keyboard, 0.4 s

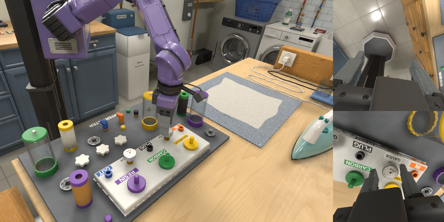R 33 410 522, 0 100 0, 21 0 98, 45. L -61 262 1052, 0 100 0, 22 0 -98, 94. Base. Camera 509, 5 56 83, 100 -8 0

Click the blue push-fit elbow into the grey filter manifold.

R> a52 r3 s6 q36 x14
